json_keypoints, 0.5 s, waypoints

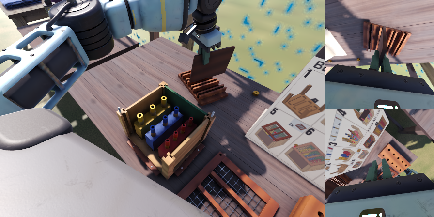R 440 -366 302, 0 0 -100, -86 -51 0, 14. L 687 129 170, 19 -16 -97, 63 78 0, 7. Base. Head 29 52. Camera 189 36 481, 55 30 -78, 48 -88 0
{"right": {"points": [440.5, -365.6, 421.6, 454.9, -356.8, 301.6, 425.4, -374.2, 301.7]}, "left": {"points": [664.0, 148.2, 286.5, 695.4, 140.1, 170.1, 678.2, 118.7, 170.2]}, "base": [0.0, 0.0, 0.000], "head": [0.500, 0.899]}

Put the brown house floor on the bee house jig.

{"right": {"points": [440.4, -365.7, 421.6, 454.8, -356.9, 301.6, 425.3, -374.2, 301.6]}, "left": {"points": [622.9, 162.2, 367.0, 650.4, 147.6, 250.7, 635.9, 133.8, 250.7]}, "base": [0.0, -0.1, 0.000]}
